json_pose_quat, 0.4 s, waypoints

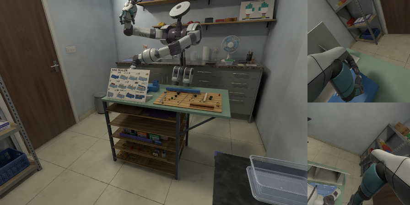R 650 -221 1494, 0 0 -100, 100 0 0, 119, tips 21 -14 152, 30 130 154, 6 130 155. L 697 -244 911, 1 1 -100, -97 23 0, 2, tips 24 -40 134, 27 -70 136, 9 -55 82. Base. Camera 1834 1044 1395, -70 -58 -41, -63 78 -4
{"right": {"position": [0.650, -0.221, 1.494], "rotation": [0.000, -0.707, -0.708, 0.000], "gripper": 0.119, "thumb": [0.021, -0.014, 0.152], "index": [0.030, 0.130, 0.154], "middle": [0.006, 0.130, 0.155]}, "left": {"position": [0.697, -0.244, 0.911], "rotation": [0.005, -0.621, 0.783, 0.002], "gripper": 0.002, "thumb": [0.024, -0.040, 0.134], "index": [0.027, -0.070, 0.136], "middle": [0.009, -0.055, 0.082]}, "base": [0.000, 0.000, 0.000]}

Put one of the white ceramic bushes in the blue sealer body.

{"right": {"position": [0.649, -0.221, 1.495]}, "left": {"position": [0.700, -0.240, 0.909], "rotation": [0.058, -0.620, 0.782, -0.029], "gripper": 0.000, "thumb": [0.024, -0.043, 0.133], "index": [0.028, -0.066, 0.134], "middle": [0.009, -0.055, 0.084]}}
